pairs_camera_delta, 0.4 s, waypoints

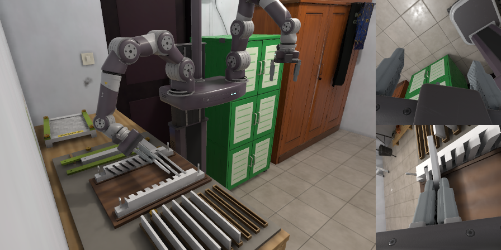R -136 126 870, 79 61 1, -60 78 -15, 7. L 445 -219 1086, 2 92 39, -99 -5 16, 94. Base. Camera 592, -2 -92 -39

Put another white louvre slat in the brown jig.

R: position x=+8 y=+26 z=+16 rotation rx=+0.1 ry=+0.4 rz=+0.1 grip=-7 | L: position x=+0 y=+0 z=+0
